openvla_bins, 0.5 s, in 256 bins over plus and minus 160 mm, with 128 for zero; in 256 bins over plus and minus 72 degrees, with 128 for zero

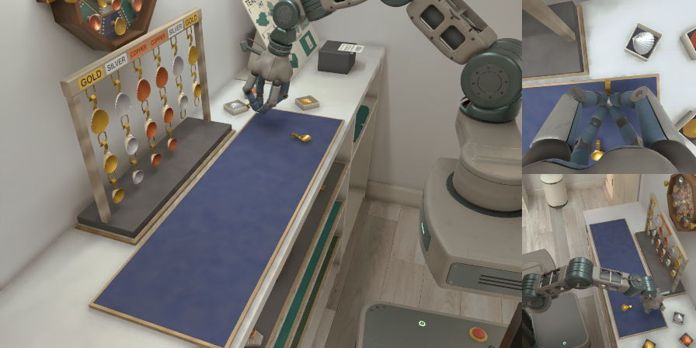R 2 -188 1262, -27 77 58, 92 3 39, 12, tips 0 -16 156, 15 0 155, 0 15 155, -15 0 156. Base. Camera 631, -2 -82 -57

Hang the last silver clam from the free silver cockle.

66 158 63 154 99 166 0 128 128 128 128 128 128 128 128 128 128 128 128 128 128 128
